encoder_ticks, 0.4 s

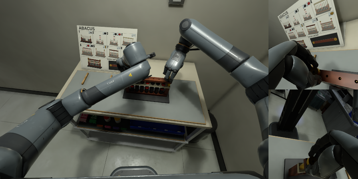R joints 57 52 -45 81 110 -105 -96, 552 -211 181, 1 -1 -100, -74 67 -1, 20, tips 17 28 124, 25 64 125, 6 65 126, -13 40 67. L joints 48 20 -52 98 13 -109 88, 591 24 182, 1 0 -100, -86 -51 -1, 20, tips 17 -28 124, 25 -64 125, 6 -65 125, -13 -40 66. Torso joints 686. Camera 125 -2 634, 62 -2 -79, -3 -100 0
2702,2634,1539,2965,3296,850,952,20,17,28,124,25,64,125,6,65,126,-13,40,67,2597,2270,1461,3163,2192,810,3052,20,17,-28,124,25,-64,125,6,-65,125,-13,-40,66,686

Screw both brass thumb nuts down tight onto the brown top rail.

2668,2688,1551,3018,3319,958,1084,3,17,37,122,25,60,125,6,60,123,-13,40,66,2575,2332,1463,3226,2229,913,2922,2,18,-41,120,25,-59,123,6,-59,123,-13,-40,63,686
